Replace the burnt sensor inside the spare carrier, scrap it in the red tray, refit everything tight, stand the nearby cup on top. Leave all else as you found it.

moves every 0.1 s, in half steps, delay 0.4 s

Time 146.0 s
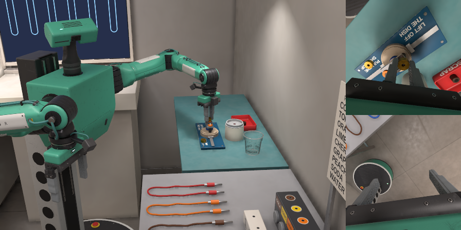C522 R432641469499600500462500408110e341600485 L542684679500600500573500569023e495628760

L500498502500386500500e503494495
L498498500500388500500
L498496500500388500500
L498498500500388500500
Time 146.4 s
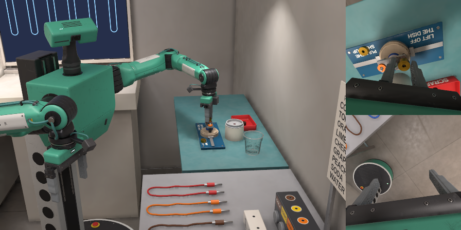C522 R432641469499600500462500408110e341600485 L542684679500600500529500596032e495627760

L500500502500388500500e502498500
L498500502498388500500
L498500502498388500500
L498500502500388500500e502496498
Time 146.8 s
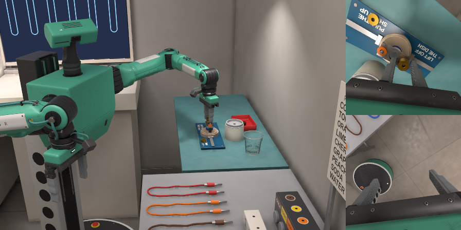C522 R432641469499600500462500408110e341600485 L542684679500600500450500587032e495627760

L498498500500388500500
L498496500500388500500
L498498500500388500500
L498498502500386500500e502494498
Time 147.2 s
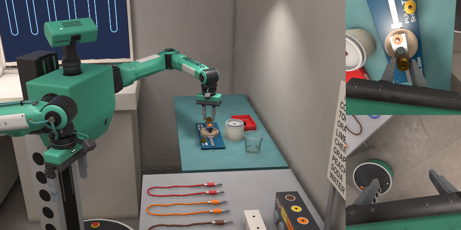C522 R432641469499600500462500408110e341600485 L542684679500600500403500523032e495627760

L498500502498386500500
L498498500498388500500
L498498500500388500500
L498498500500388500500
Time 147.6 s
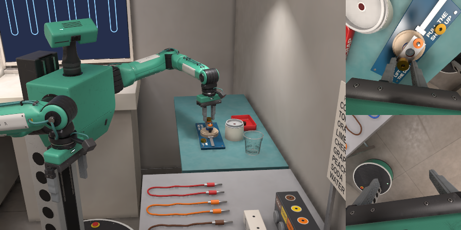C522 R432641469499600500462500408110e341600485 L542684679500600500416500446032e495627759

L498500500498388500500e502496498
L498500502498388500500
L498498502500388500500
L498500502500386500500
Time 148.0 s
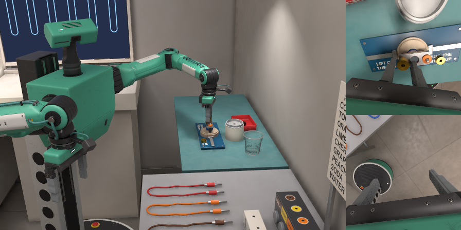C522 R432641469499600500462500408110e341600485 L542684679500600500482500402032e495627759

L500498500500388500500e502494498
L498498500500388500500
L498496500500388498500
L498498502498402498481
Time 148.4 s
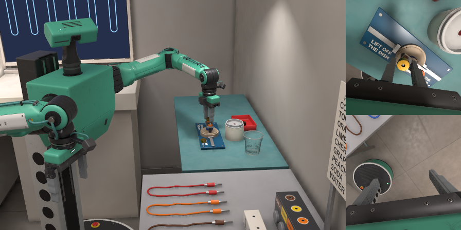C522 R432641469499600500462500408110e341600485 L542684679500600500560500420032e495626760

L498500502498476500500
L498500502500558500500e503494495
L498500502500602500500
L498500502500612500500
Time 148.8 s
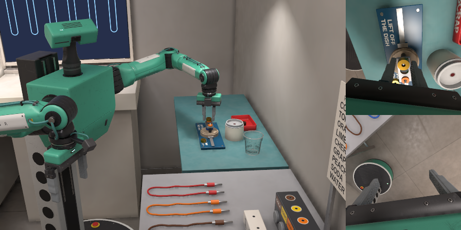C522 R432641469499600500462500408110e341600485 L542684679500600500599500488032e495626759

L498500502502612500500
L498500502502612500500
L500500502500612500500e504498497
L500500500500610500500
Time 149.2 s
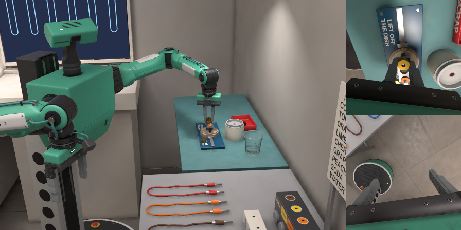C522 R432641469499600500462500408110e341600485 L542684679500600499595500469024e495626760

L500500500500610500500
L500500500502612500500e504500497
L500500500502612498500
L500500500500612498500
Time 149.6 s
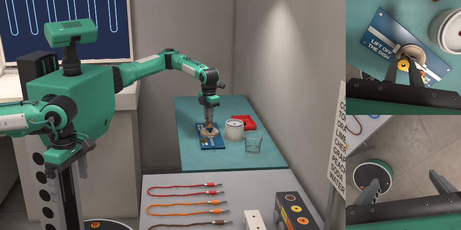C522 R432641469499600500462500408110e341600485 L542684679500600500543500410024e495627760

L500500500500610500500e502496498
L500500500500610500500
L500500498500612498500
L500500498500612498500
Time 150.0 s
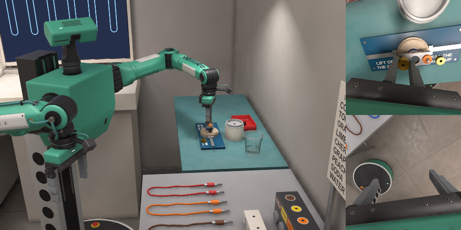C522 R432641469499600500462500408110e341599485 L542684680499600500465500406024e495627760

L500500498500612498500
L498500498500610498500e502496498
L498500498500610498500
L498500498500612498500
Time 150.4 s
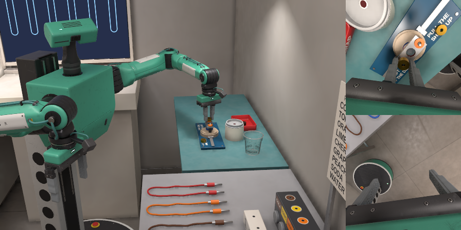C522 R432641469499600500462500408110e341600485 L542684680499600500408500460024e495627760

L498500498500612498500
L498500498500610498500e502500498
L498500498500598500500
L498500498500582500500
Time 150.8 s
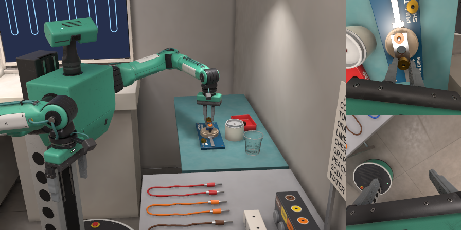C522 R432641469499600500462500408110e341600485 L542684680500600500408499538024e495627760

L496500499500564500500
L496500499500548500500
L496500499500534500500
L498500500500524500500
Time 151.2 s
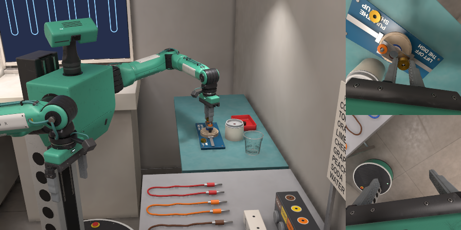C522 R432641469499600500462500408110e341600485 L542684680500600500460500592024e495627760

L498500500500514500500
hold
hold
L498500500500506500500
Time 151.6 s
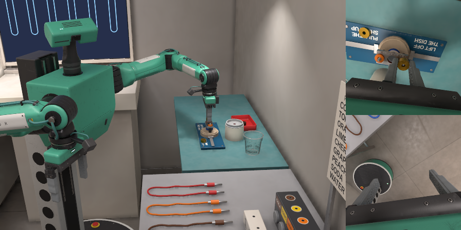C522 R432641469499600500462500408110e341600485 L542684679500600500496500600024e495628760

L498500500500516500500e502492498
L498500500500540500500
L500500500500560500500
L500500500500562500500
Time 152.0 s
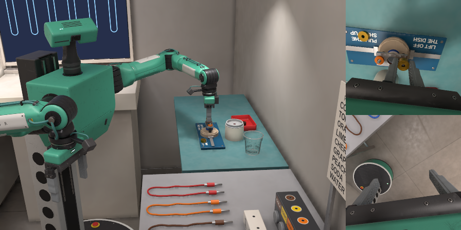C522 R432641469499600500462500408110e341600485 L542684679500600500502500600023e495628760

L498500500498550498500
L498500500500538498500
L498500500500526500500
L498500500500514500500
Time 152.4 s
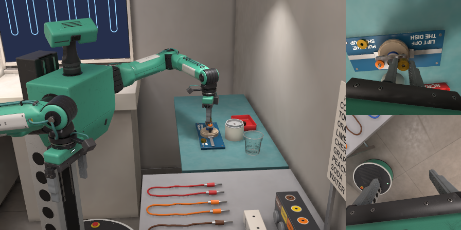C522 R432641469499600500462500408110e341600485 L542684680500600501527500596023e495627760

L498500500500506500500
hold
hold
L498500500500502500511
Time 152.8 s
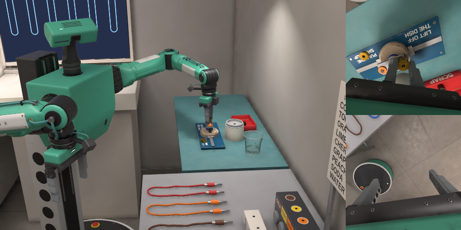C522 R432641469499600500462500408110e341600485 L542684679500600500552500585024e495628760

hold
hold
hold
hold
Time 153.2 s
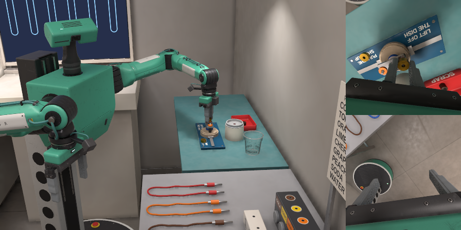C522 R432641469499600500462500408110e341600485 L542684679500600500554500584024e495628760

hold
L498482502500498500500
L498466500500492500500
L498466498500468500500
L497476494500440500500e505490495
L496478488498414500500e509488490
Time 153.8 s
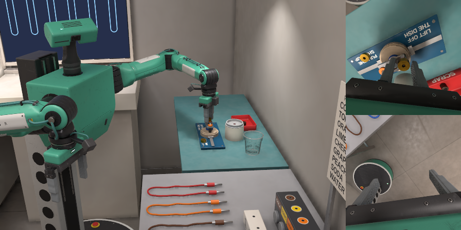C522 R432641469499600500462500408110e341600485 L542684679500600500554500584035e495628760

L493474481498398500503e512484486
L490474473500392500500e517488481
L487476468500390500500e519486479
L486482462500388500500e524486472
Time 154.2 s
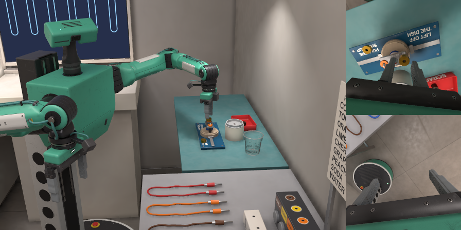C522 R432641469499600500462500408110e341600485 L542679679500600500534500594035e495626759

L485486458500388500500e525486469
L485492456500388500500e525488469
L485498456498388500500e523488470
L485510456498388500500e525490466
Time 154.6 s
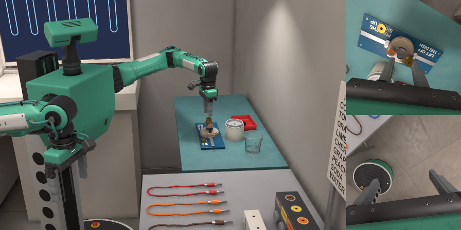C522 R432641469499600500462500408110e341600485 L540674673500600500460500592038e498623756

L485520458500388500500
L486532462500390500500
L487546468498390500503
L490560475498390500500e517510477
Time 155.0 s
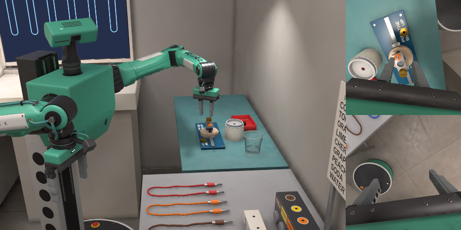C522 R432641469499600500462500408110e341600485 L537672664500600500406500534038e503620750

L493568483498396500500
L496560490498416500500
L497548496498440500500
L498528500500468500500
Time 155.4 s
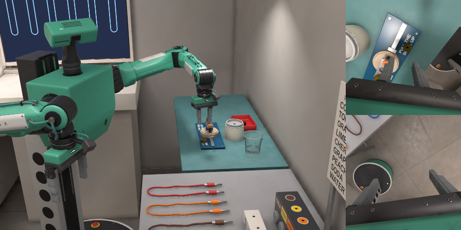C522 R432641468499600500462500408110e341600485 L535679655500600501410500456041e508621744

hold
hold
hold
L498508502498500500494
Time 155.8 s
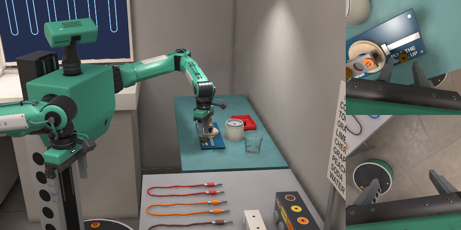C522 R432641468499600500462500408110e341600485 L534691653499600500452500412041e510624741

L498520502
L498528502
L498528502
L498518502
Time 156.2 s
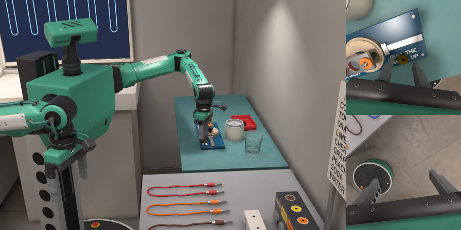C522 R432641468499600500462500408110e341600485 L534693652499600500456500410041e510625741

hold
hold
L498498502500500498465
hold
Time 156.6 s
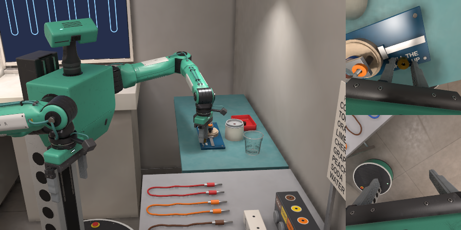C522 R432641469499600500462500408110e341600485 L534699653499600500457500410035e510627741

hold
L500500500
hold
hold
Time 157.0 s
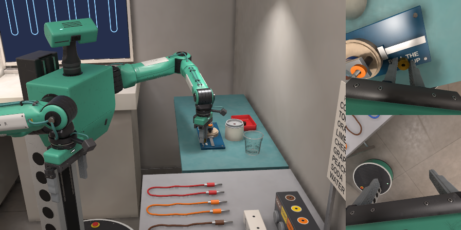C522 R432641469499600500462500408110e341600485 L533699653500600500457500410024e510628741

L498500502
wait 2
L498476502500490500500e500484498
L499452504500474500500
L503424508500444500500
L507412515500416500500
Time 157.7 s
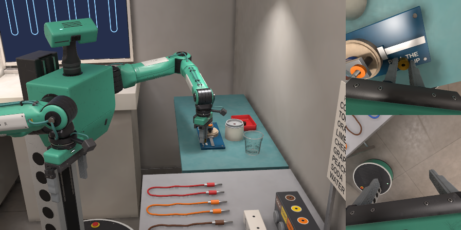C522 R432641468499600500462500408110e341600485 L534699652500600500457500410023e510628741

L512418522500400500500e488468512
L515436528500394502500
L520458533498392500500
L520478535500394500500
